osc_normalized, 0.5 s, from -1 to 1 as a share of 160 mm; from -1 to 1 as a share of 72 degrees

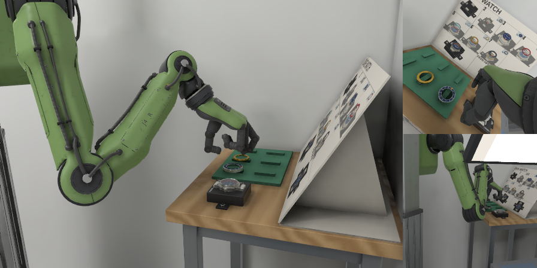R 415 -267 66, 4 4 -100, 82 -58 1, 26, tips 17 18 107, 17 75 108, 6 44 74, -10 40 66. Base. Camera 58 -939 331, 38 89 -27, 92 -40 -3

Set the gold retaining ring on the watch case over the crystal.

[0.340, 0.384, 0.017, -0.028, 0.016, 0.286, 0.45, 0.000, 0.000, 0.000, 0.000, 0.000, 0.000, 0.000, 0.000, 0.000, 0.000, 0.000, 0.000, 0.000, 0.000, 0.000]
